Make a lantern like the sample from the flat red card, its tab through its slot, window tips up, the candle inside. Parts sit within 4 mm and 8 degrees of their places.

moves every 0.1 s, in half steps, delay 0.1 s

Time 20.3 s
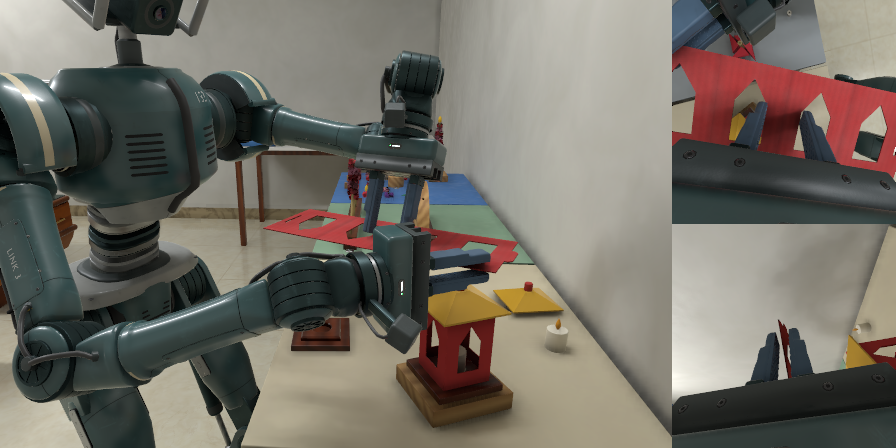C517 R543553380595500530501600499013e420578375 L516553406482594471416501555041e524536490

R500500500
hold
hold
hold
L500500500500500500510
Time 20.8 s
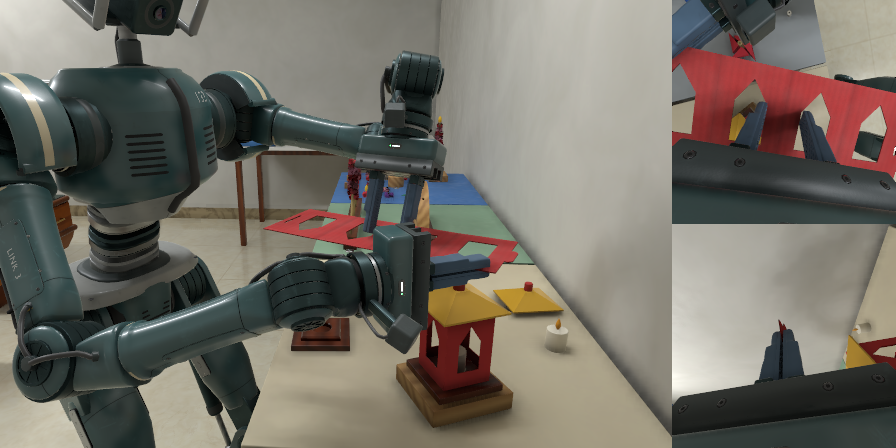C517 R543553380595500530501600499001e420578375 L516553406482594471417501555041e524536490

L500500500500500500507
hold
hold
L506492508497502500497
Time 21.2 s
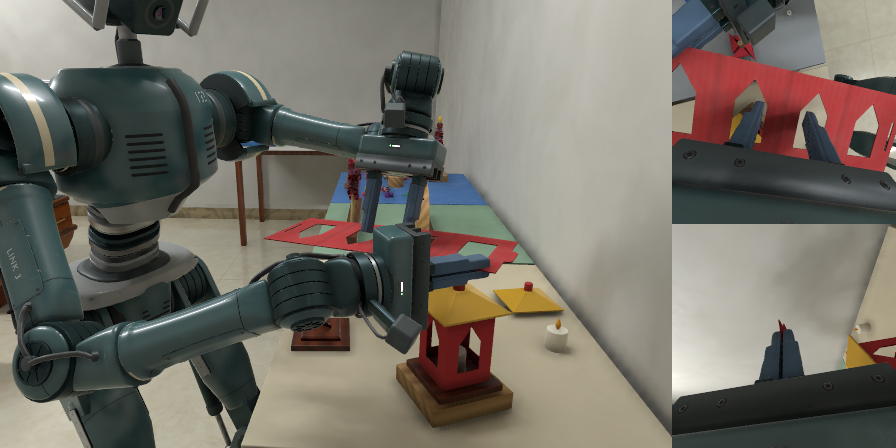C517 R543553380595500530501600499001e420578375 L516553406482594471416501555048e524536490

L514474520495504497500
L526470533484510493500
L536484546469520485500
L539498553458526481500
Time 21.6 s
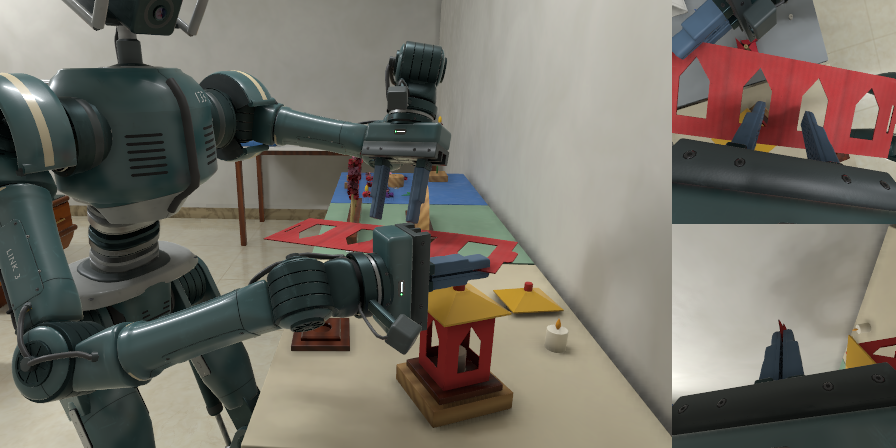C517 R543553380595500530501600499001e420578375 L521548412484590460422513561045e526537500

L531500552454528479500
L516500547452528477500
L499502543452528477500
L483504538454530479500
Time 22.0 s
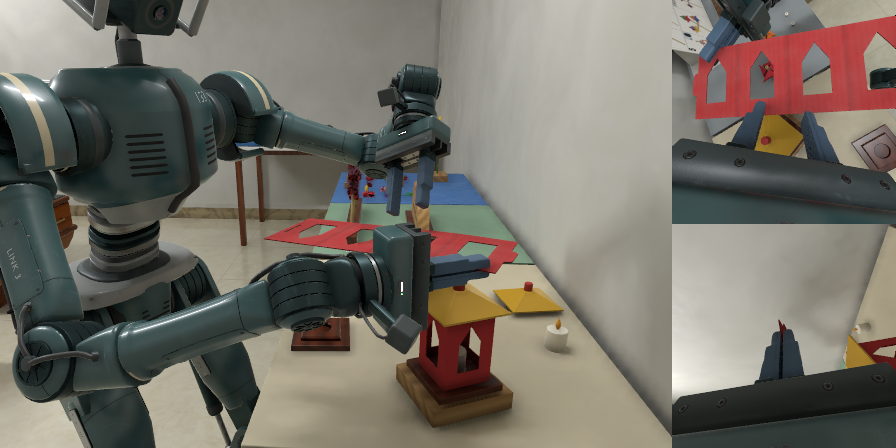C517 R543553380595500531501600499001e420578375 L524549423486573434441548565045e523547524

L472506534454530479500
L465506532454530479500
L462506532455530478500
L460506534452530477500
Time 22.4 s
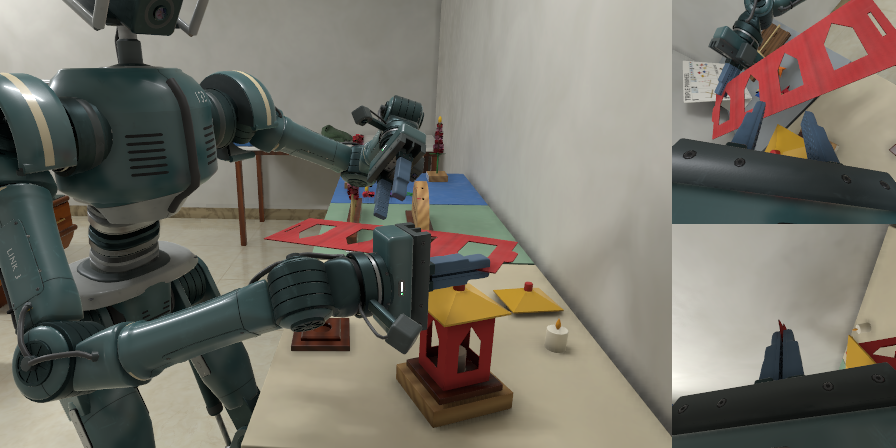C517 R543553380595500531501600499001e420578375 L518550430479553417462573556045e516554539

L462506535452530477500
L462506535454530479500
L460506536454530479500
L460508539454530479500
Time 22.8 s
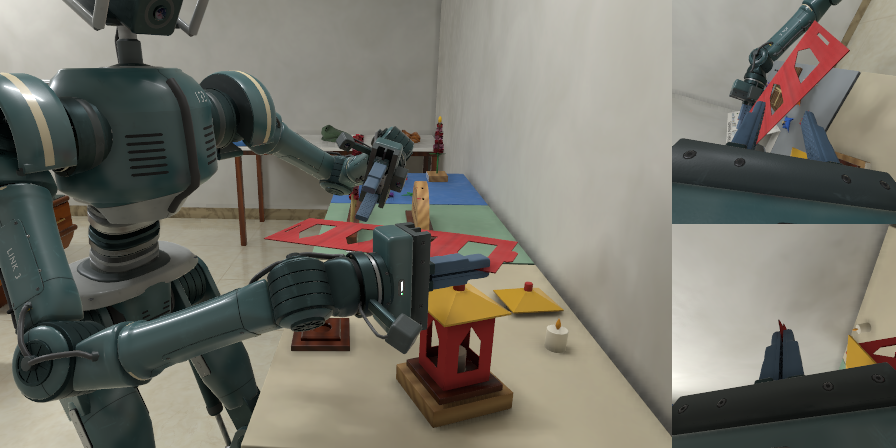C517 R543553380595500531501600499001e420578375 L508551439464522409489595527045e499565553

L460508539455530478500
L466506534460526481500
L474506525470520486500
L482504515482512491500
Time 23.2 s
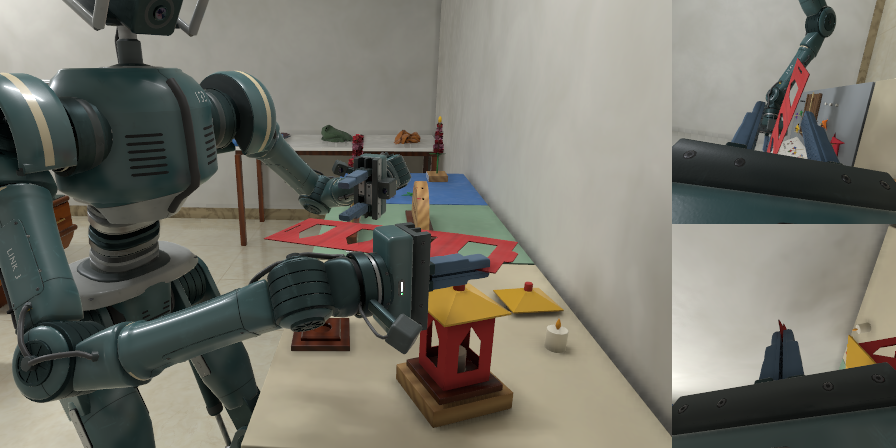C517 R543553380595500531501600499001e420578375 L501552446449501414505600499045e488576552

L492502506492506496500
hold
L499500498
hold
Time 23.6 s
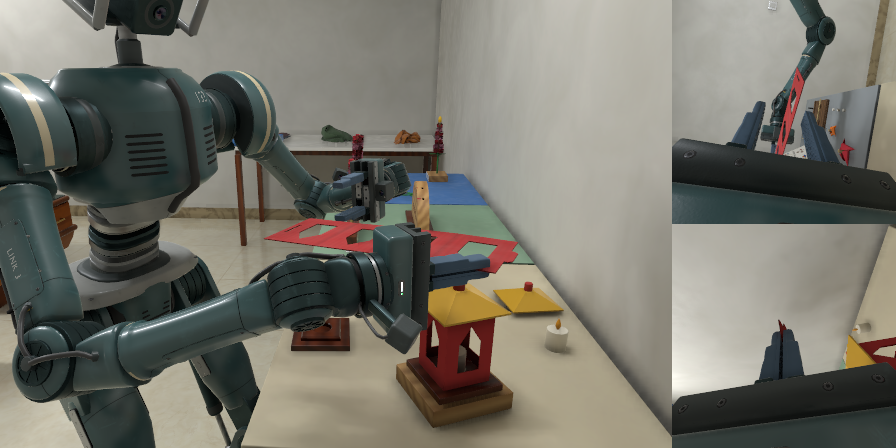C517 R543553380595500530501600499001e420578375 L500552447447499415506600495045e487577551

L495506494500500500479
L489518481
L483524470501500502474
L480522467
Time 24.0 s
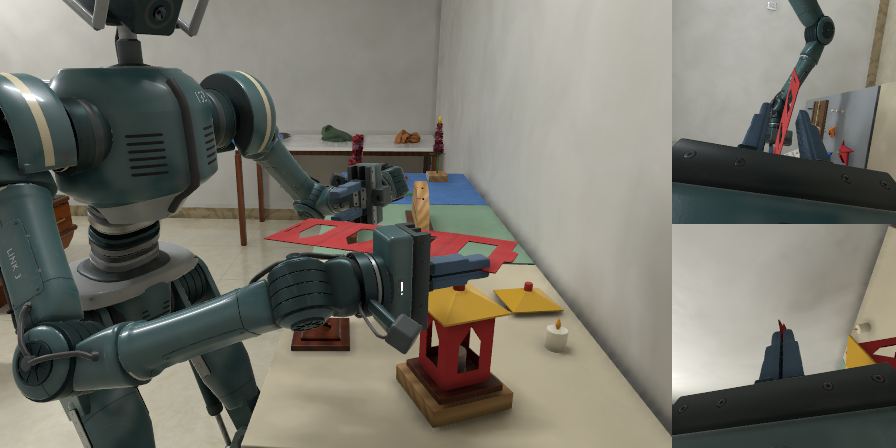C517 R543553380595500530501600499001e420578375 L498555444447499415506600495027e487579550

L479516468
L481510471
L482504473
L484500474
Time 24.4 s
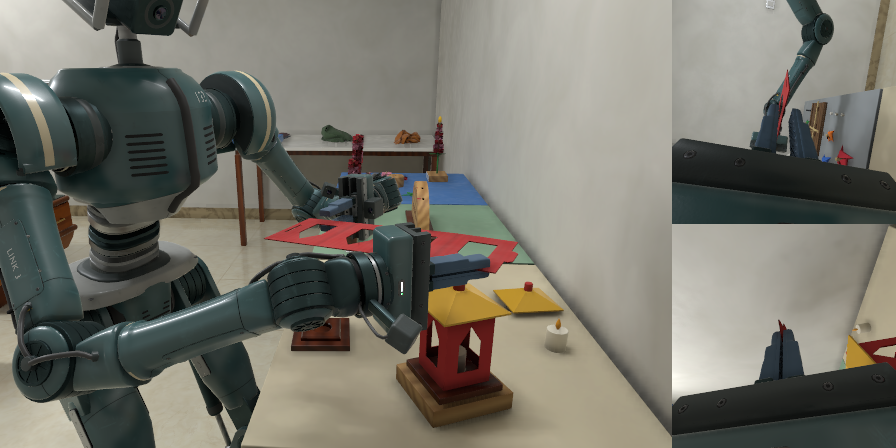C517 R543553380595500530501600499001e420578375 L494558437447499415505600495014e486581546

L488500479
hold
hold
hold
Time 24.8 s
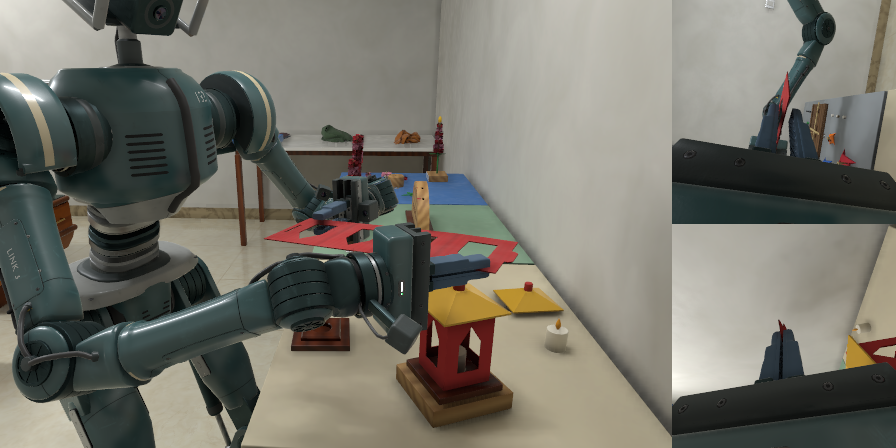C517 R543553380595500530501600499001e420578375 L492557434447499415506600495014e487583543

L500500500501500502486
hold
hold
hold
hold
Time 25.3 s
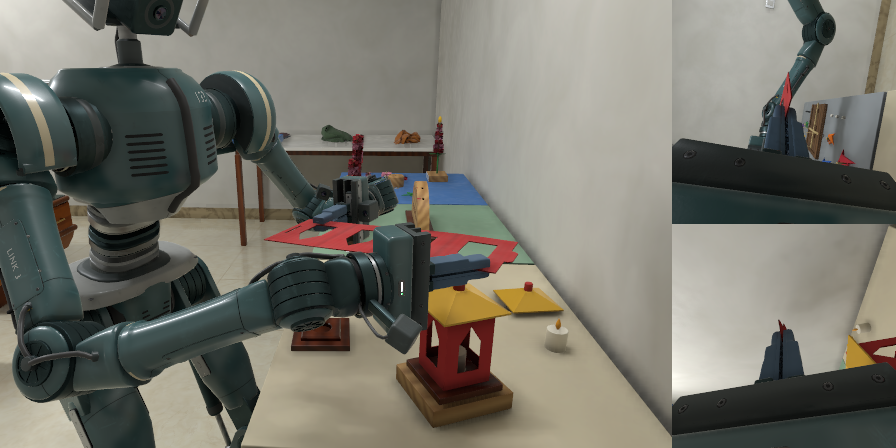C517 R543553380595500530501600499001e420578375 L492558434447499415505600496001e487582543

hold
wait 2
R500496500496500495500 L500488500505500509500
R502490499494500490500 L500476500513500518500
R502486499493500485500 L503466500518500527500
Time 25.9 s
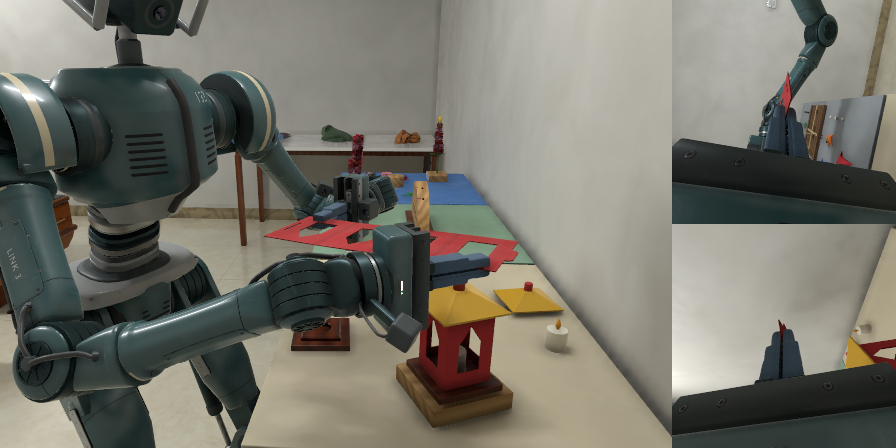C517 R543552380595497531504600496001e421579375 L492555434447499415498600500001e489581544

R502484499490500482500 L504460499520500533500
R500482500486500480500 L507452496524500538500
R499478498485500479500 L510450494525500542500
R500478500485500476500 L514448491526500543500
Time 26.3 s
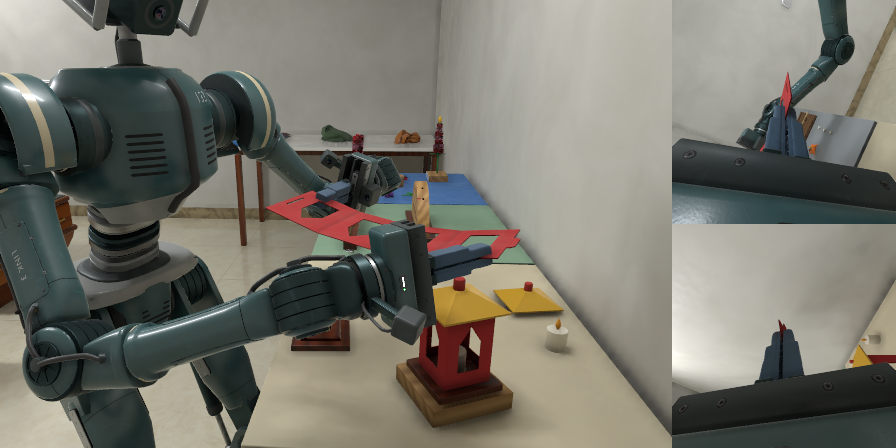C517 R543548380594486531519597487001e422580378 L493545433447499415471594517001e496575544

R500478500485500476500 L518448490526500543500
R498480501486500478500 L519452489526500543500
R497480503486500478500 L521454488526500543500
R497480503485500476500 L524454485526500543500
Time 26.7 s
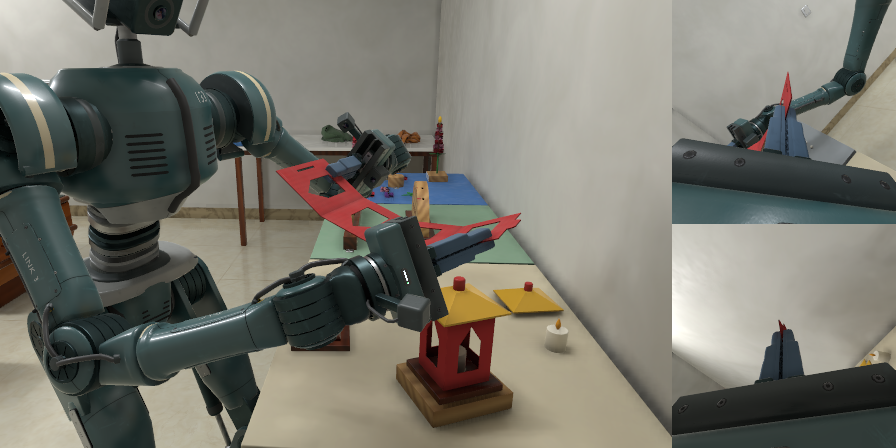C517 R543544380590474534535591477001e425581384 L497534430446499416444575535001e505568541

R497478503485500476500 L526456484526500543500
R497480503486500478500 L529458481527500545500
R497480503486500478500 L531462481526500543500
R496482501485500476500 L531466481526500543500
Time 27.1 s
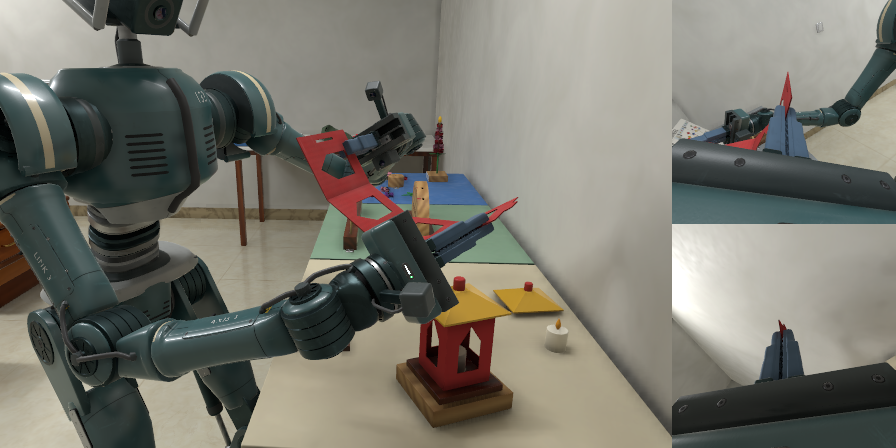C517 R542540381585464537548582469001e428581387 L503526427446500416426548547001e511562538

R494482502485500476500 L533468480526500543500
R493482504486500478500 L534470479526500543500
R494482505485500479500 L536474478526500543500
R495482504486500478500 L539476478526500543500
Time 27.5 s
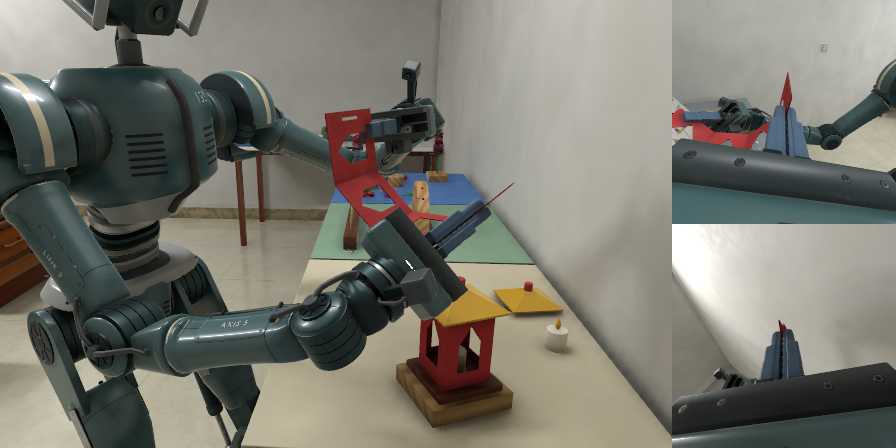C517 R541536381578454542561568461001e432580390 L510520422446500416416512554001e517556533

R493484504486500478500 L539480478526500543500
R493484504486500478500 L538484476526500543500
R493484504485500476500 L538486476526498543500
R492486506485500476500 L539490478526498543500
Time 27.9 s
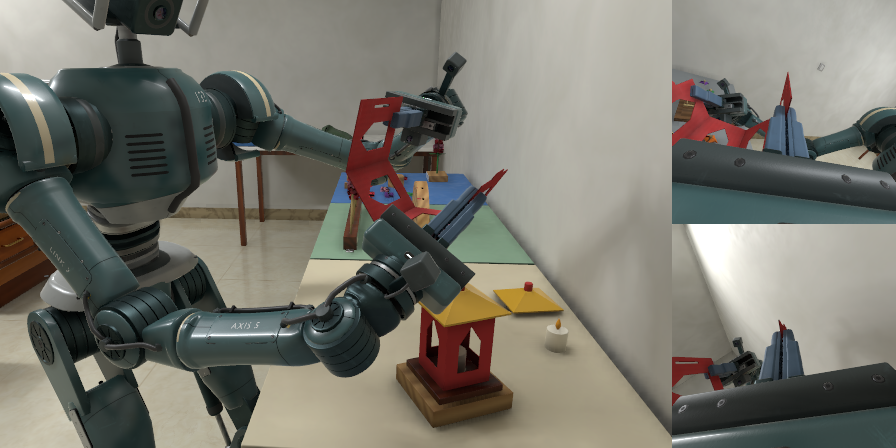C517 R539532383568445548573550453001e437576391 L519515416446500416420469551001e522549526

R491486505486500478500 L539494478526500543500
R493488504486500478500 L536496478525500542500
R491488505488500476500 L536498478525500542500
R491488505488500476500 L537502479526498543500
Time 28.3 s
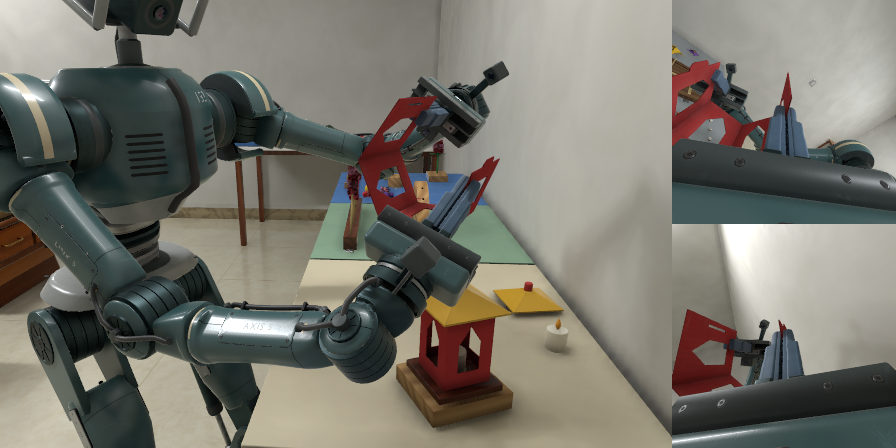C517 R537529384558440555580531449001e440572390 L527514411446500416436436542001e525544520

R491488505486500478500 L534506479526498543500
R491490502488500479500 L531506481522498539500
R493494504490500482500 L527506485520500533500
R494494502493502485500 L522508489516500528500
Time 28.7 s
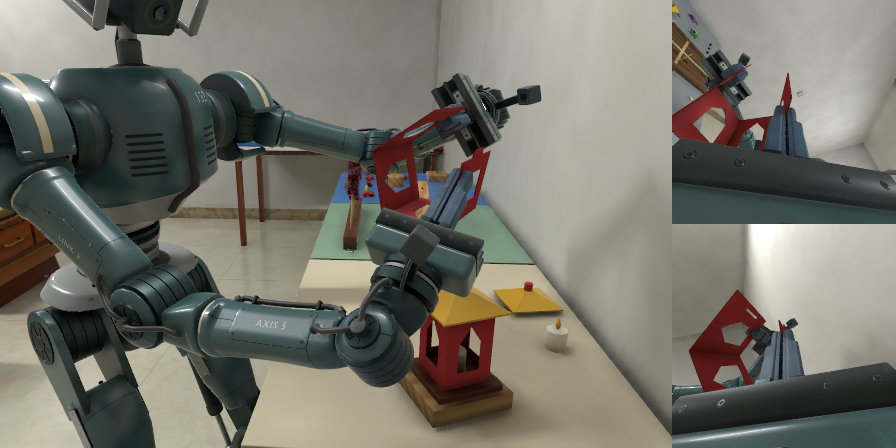C517 R536527385549437561584515447001e443568388 L533516408446500416456415529001e526542516

R494494502495502488500 L515506493512498521500
R496496501496500493500 L509504495507498512500
R499500498500500497500 L504500499
hold
